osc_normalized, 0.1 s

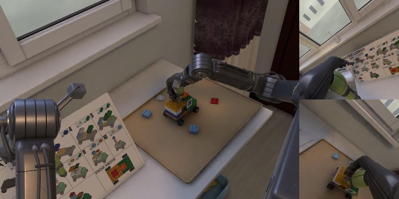R 497 -284 124, -1 0 -100, 97 -25 -1, 0, tips 15 39 125, 24 55 126, 6 53 126, -10 40 66, -21 39 59. L 532 249 365, 0 0 -100, -100 0 0, 96, tips 15 12 123, 21 -106 124, 4 -106 125, -13 -107 122, -28 -104 102. Base. Camera 116 385 835, 45 -59 -67, -84 -53 -9

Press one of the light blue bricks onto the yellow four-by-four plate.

[-0.048, 0.019, -0.003, 0.001, 0.002, 0.066, 0.16, 0.000, 0.000, 0.000, 0.000, 0.000, 0.000, 0.000, 0.000, 0.000, 0.000, 0.000, 0.000, 0.000, 0.000, 0.000, 0.000, 0.000, 0.000, 0.000, 0.000, 0.000, -1.00, 0.000, 0.000, 0.000, 0.000, 0.000, 0.000, 0.000, 0.000, 0.000, 0.000, 0.000, 0.000, 0.000, 0.000, 0.000, 0.000, 0.000, 0.000]
